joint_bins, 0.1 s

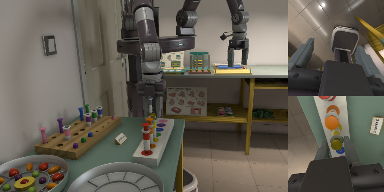R joints 22 66 15 57 -1 41 25, 534 -387 142, -1 -1 -100, -73 -68 1, 35. L joints 2 28 24 101 0 26 -2, 436 204 251, 0 0 -100, 0 -100 0, 94. Torso joints 871. Base. Camera 1252 -848 450, -83 49 -27, 52 85 -5

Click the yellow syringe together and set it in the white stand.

128 128 128 128 128 128 128 96 128 128 128 128 128 128 128 255 128 128 128 128
